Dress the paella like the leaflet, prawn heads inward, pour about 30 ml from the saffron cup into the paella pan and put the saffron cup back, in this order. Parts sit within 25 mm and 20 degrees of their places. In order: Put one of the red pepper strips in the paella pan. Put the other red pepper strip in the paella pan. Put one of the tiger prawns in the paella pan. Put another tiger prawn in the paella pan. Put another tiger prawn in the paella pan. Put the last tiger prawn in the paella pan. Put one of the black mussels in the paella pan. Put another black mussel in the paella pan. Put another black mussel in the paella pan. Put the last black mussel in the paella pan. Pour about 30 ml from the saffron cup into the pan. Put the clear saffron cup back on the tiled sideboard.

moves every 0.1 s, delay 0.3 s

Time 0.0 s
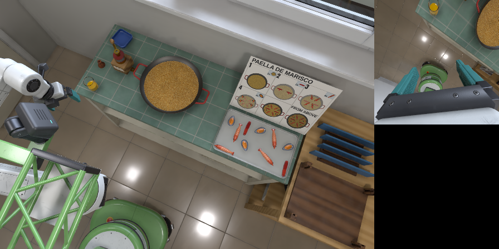C575 R380721329503600506594495534094e330679260

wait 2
R499500501500498499500
R497501503501495497500
R495503504502492495500
R493504505502489493500
R491505507502486491500e495522492
R488507509502483489500e495527491
R485508510502480488500e495529488
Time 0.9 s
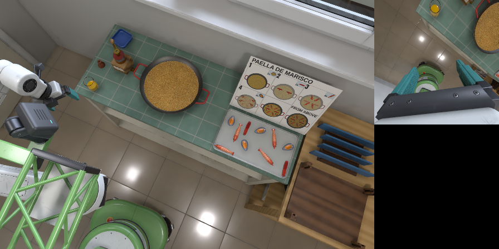C575 R379722330507599508590490541094e330681259

R482510511502477486500e496532486
R479511511502474484500e497538484
R476514511501471482500e499542482
R473516510500469480500e501543479
R470518509500468478500e504545479
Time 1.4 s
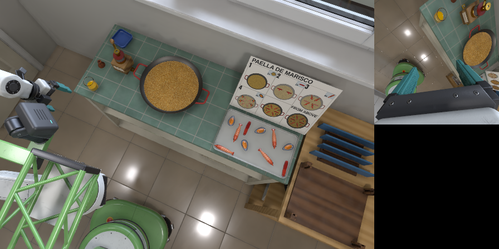C575 R372726334523596516570473566094e327694253

R467521508499467477500e507548478
R465524507498465476500e511549479
R463528505497465474500e515551479
R462531502496464472500e519551480
R462535499496464471500e522550480
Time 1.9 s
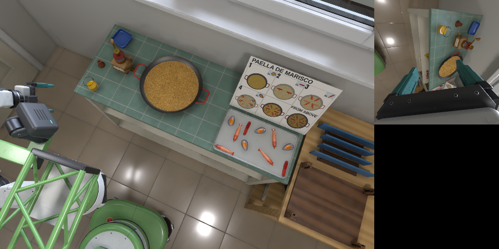C575 R355736340544582537503457590094e329718243

R463538497495465470500e526549482
R464541495495467469500e529548485
R466545493496468469500e532546488
R468548491496469470500e534544490
R469551489497471473500
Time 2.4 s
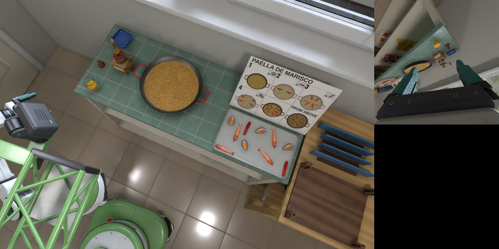C575 R336754340549560563431482570094e339744233

R470554488498473476500
R473556487499474479500
R476558486499476482500
R480560485499478485500
R484560484499480488500
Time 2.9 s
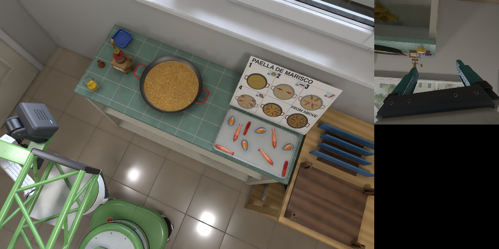C575 R319780334535541584407528525094e357766229

R490558484499482490500
R494555484498485492500
R498550486497487494500
R501544488497489495500
R504538490498491496500
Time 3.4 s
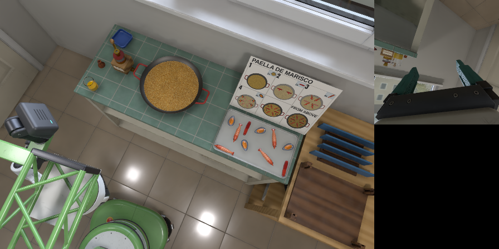C575 R311811326511535593414550491094e374779230

R504530492498493496500
R504522494498495497500
R503514496
R502506498
R501501500500499500500
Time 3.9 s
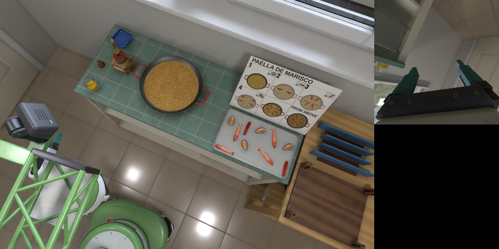C575 R312832320499539592421557475094e385785234

hold
hold
hold
hold
hold
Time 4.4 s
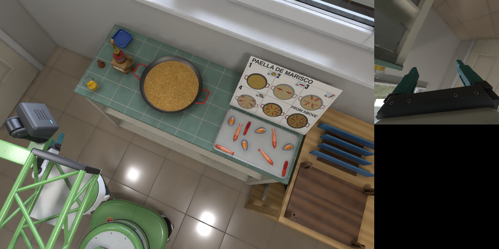C575 R313834320497539592422557474094e387786235

hold
R499498501
R498496503
R496494505501499500500
R495492507502498499500
R494490510503498499500e500500508
R493487511504498499500e500501510
R494486513504497499500e500501509
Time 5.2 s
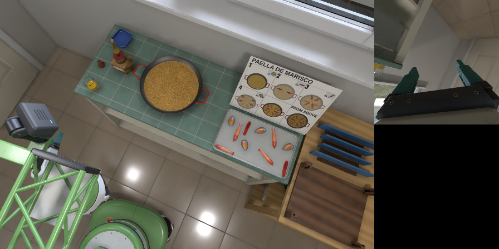C575 R312832321497538592423558473094e386786235

R492483514505496499500e499500508
R491481516505496498500e499500510
R491480518506496498500e499500512
R491478519507495497500e500500512
R492476519507495497500e500500513
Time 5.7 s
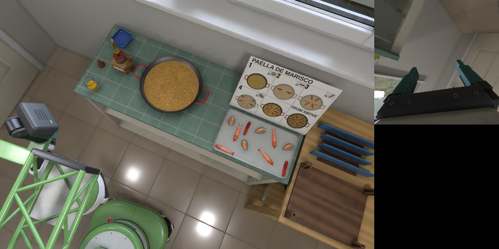C575 R308825328493531595425561474094e385786239

R492475519507495496500e501501514
R492475520508495496500e501501515
R493475520509495495500e502501515
R494475519509494494500e503500515
R495475518509494494500e505500515
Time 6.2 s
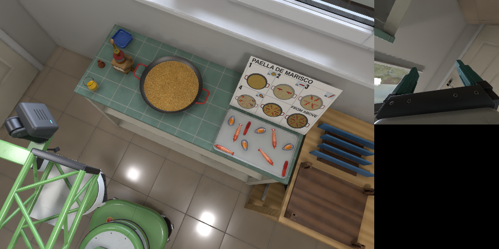C575 R303813338486521597431568476094e385786245

R495476517510494493500e505501516
R496477516510494492500e506502516
R497479515510495491500e507502515
R498480514510495491500e508501515
R499482513510495490500e510501514
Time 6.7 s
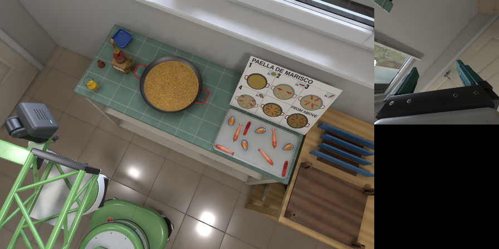C575 R300802346479508597440578481094e386786253

R499484511509494490500e511501513
R500487508509494489500e512502512
R500489507509495489500e512502512
R501491505509495489500e512502511
R501494504509495488500e513501509
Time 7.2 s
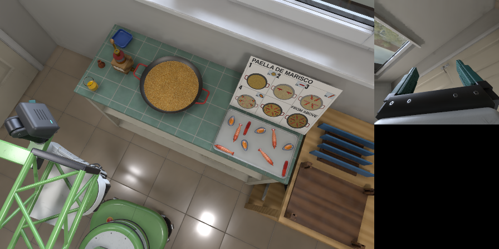C575 R299791354469494595458590492094e390787261

R502496502509495488500e513501508
R502498501508496488500e513502507
R502501499507496488500
R502503498507496489500e513502505
R502503497507496489500
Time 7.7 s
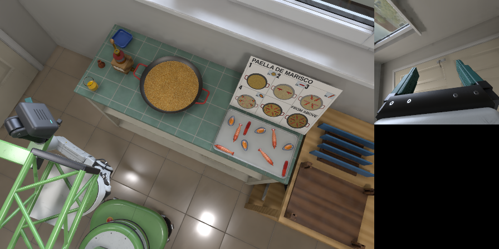C575 R299788356460487591476597503094e397787266

R502505497506496489500e513501505
R501506495505496489500e513501504
R503507495505496490500e512502502
R502508494505496491500e511502500
R502508493505497491500e510502500
